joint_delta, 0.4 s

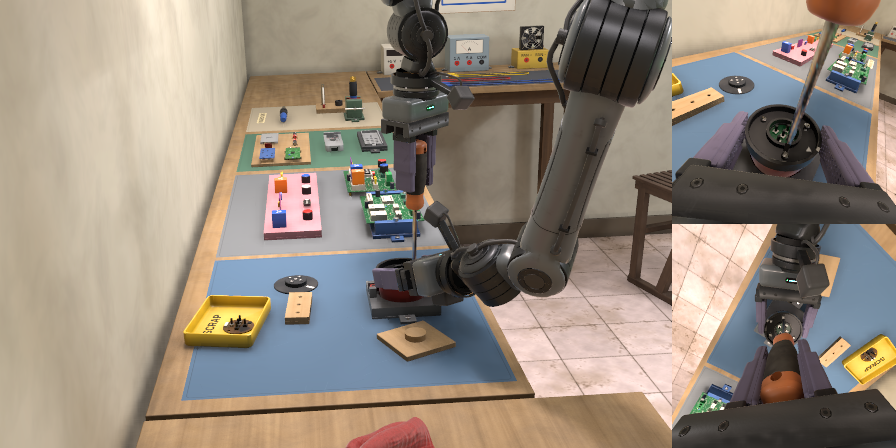R joints 81 -6 -123 92 -59 -11 -126, 330 53 207, 2 -1 -100, 72 70 1, 33. L joints 28 25 -116 58 43 21 -124, 343 37 57, 43 -85 -31, -89 -45 0, 81. Torso joints 669. Base. Camera 505 1181 544, -5 -94 -33, -100 7 -4

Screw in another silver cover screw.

R480500501483499491539487 L500501500501500500500491
